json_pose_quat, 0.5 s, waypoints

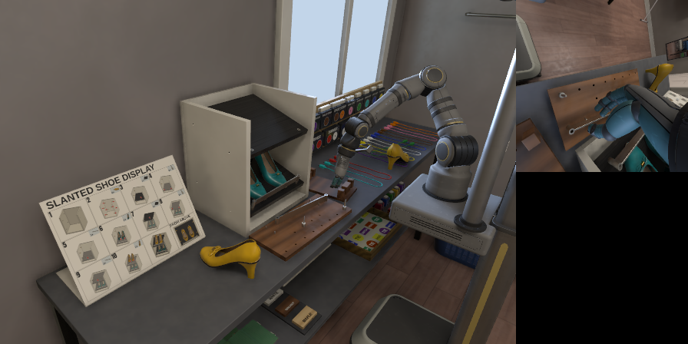R 389 192 132, 40 -28 -87, -27 87 -40, 24, tips 12 21 104, 20 57 105, 5 57 105. Base. Camera -176 1289 773, 58 -68 -45, -75 -66 2
{"arm": {"position": [0.389, 0.192, 0.132], "rotation": [0.178, -0.175, 0.952, -0.179], "gripper": 0.024, "thumb": [0.012, 0.021, 0.104], "index": [0.020, 0.057, 0.105], "middle": [0.005, 0.057, 0.105]}, "base": [0.000, 0.000, 0.000]}

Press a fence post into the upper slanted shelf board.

{"arm": {"position": [0.349, 0.167, 0.088], "rotation": [0.004, -0.005, 1.000, -0.003], "index": [0.020, 0.057, 0.106], "middle": [0.005, 0.058, 0.106]}}
